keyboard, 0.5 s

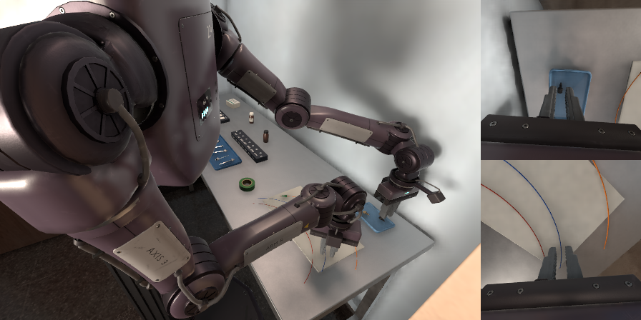R 220 572 371, 0 100 0, 94 0 -35, 14. L 438 565 491, 0 100 0, -95 0 -32, 14. Base. Camera 1407, -2 58 82, 100 3 0

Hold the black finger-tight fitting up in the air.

L> a1 f7 s1
